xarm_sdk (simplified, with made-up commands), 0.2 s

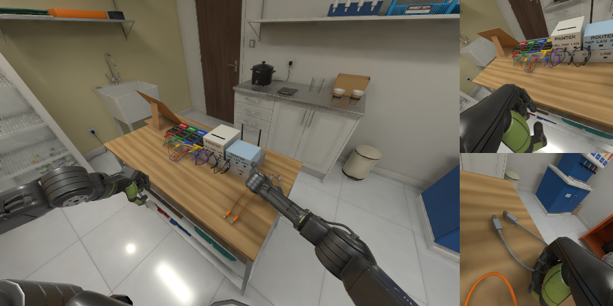R 570 -44 -6, 16 8 -98, 38 -93 -2, 0, tips 18 36 105, 20 48 106, 7 44 68, -9 40 61, -21 40 54. L 326 371 197, 10 -23 -97, -90 -43 1, 10, tips 17 -29 106, 18 -64 108, 7 -43 74, -10 -41 66, -21 -39 60. Base. Head 16 39. Camera 104 26 627, 75 21 -63, 27 -96 0
right.set_servo_cartesian([569.8, -43.6, -6.2, -179.1, -10.2, 21.9])
right.set_gripper_position(0)
right.move_thumb(18.1, 36.2, 104.8)
right.move_index(19.9, 47.7, 106.1)
right.move_middle(6.6, 43.6, 68.1)
right.move_ring(-9.5, 40.2, 60.6)
right.move_little(-21.1, 39.9, 54.4)
left.set_servo_cartesian([325.7, 370.9, 197.2, 179.4, -14.8, -64.7])
left.set_gripper_position(85)
left.move_thumb(17.5, -29.2, 106.2)
left.move_index(17.6, -64.5, 108.0)
left.move_middle(6.7, -43.3, 74.0)
left.move_ring(-10.0, -40.6, 65.9)
left.move_little(-21.4, -38.9, 59.8)
base.move(0.0, 0.0, 0.0)
head.move(15.6, 39.0)

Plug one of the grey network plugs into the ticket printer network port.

right.set_servo_cartesian([570.1, -44.0, -4.4, -179.1, -10.0, 21.8])
right.set_gripper_position(3)
right.move_thumb(19.0, 45.2, 101.9)
right.move_index(21.7, 39.9, 101.3)
right.move_middle(6.6, 43.6, 65.0)
right.move_ring(-9.5, 40.2, 57.6)
right.move_little(-20.9, 40.2, 52.9)
left.set_servo_cartesian([326.0, 370.9, 197.1, 179.4, -14.8, -64.7])
left.move_thumb(17.5, -29.1, 106.2)
left.move_middle(6.6, -43.3, 74.1)
left.move_ring(-10.0, -40.7, 65.6)
left.move_little(-20.8, -39.0, 59.1)
